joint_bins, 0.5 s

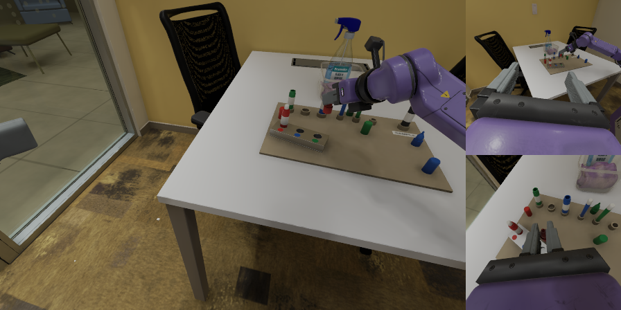R joints 142 83 61 107 57 73 10, 582 -433 858, 81 -4 -58, -5 -100 0, 16. L joints 121 87 109 134 111 43 -15, 378 139 1024, 57 -82 -8, -81 -55 -20, 94. Torso joints 401. Base. Camera 131 -25 1126, 73 -22 -65, -29 -96 0

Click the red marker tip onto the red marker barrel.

108 87 137 92 189 97 92 0 128 128 128 128 128 128 128 255 128 128 128 128
